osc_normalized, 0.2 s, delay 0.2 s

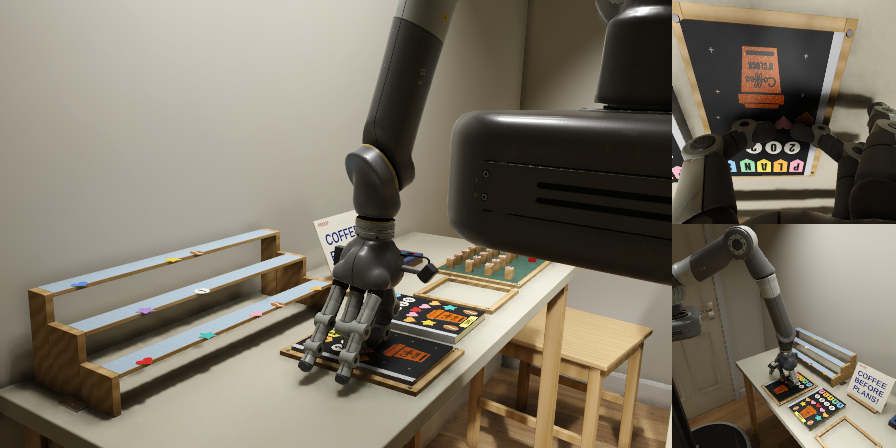R 509 -188 18, 1 6 -100, -18 98 5, 16, tips 0 -22 157, 30 112 167, 0 18 160, -30 114 166. Base. Camera -62 492 399, 67 -71 -21, -73 -69 2

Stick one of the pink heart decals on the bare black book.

[0.000, 0.000, 0.000, 0.000, 0.000, 0.000, 0.81, 0.000, -0.011, 0.004, 0.000, 0.000, 0.000, 0.000, 0.021, 0.006, 0.000, -0.017, 0.009, 0.000, 0.000, 0.000]
